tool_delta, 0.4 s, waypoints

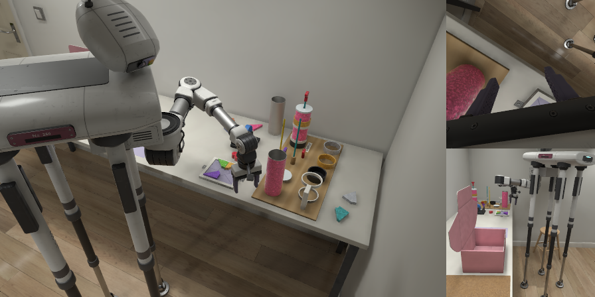R 97 914 927, 4 100 2, -94 4 -34, 76. Base. Camera 1003, 0 61 79, 100 0 0

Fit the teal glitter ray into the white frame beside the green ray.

R565466491515511434500
